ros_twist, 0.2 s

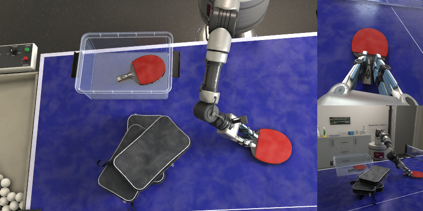R 650 338 37, -10 71 -69, 99 13 0, 26. Camera 1091 305 1441, -28 -24 -93, -46 89 -10

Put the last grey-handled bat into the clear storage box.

twist: {linear: {x: -0.072, y: -0.044, z: 0.002}, angular: {x: 0.00, y: 0.00, z: 0.00}}
gripper: {position: 0.000}
